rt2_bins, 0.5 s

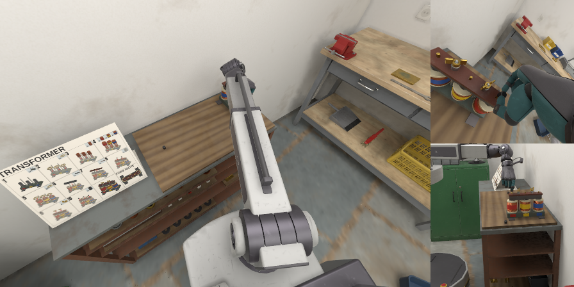R 709 -238 170, -1 4 -100, 26 -97 -4, 0, tips 18 34 104, 19 60 104, 7 33 70, -8 29 64, -17 31 56. Base. Camera 22 148 837, 54 -18 -82, -32 -95 0

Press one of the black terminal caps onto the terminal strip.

0 129 128 120 128 128 128 255 128 128 128 128 128 128 128 128 128 128 128 128 128 128 128 128 128 128
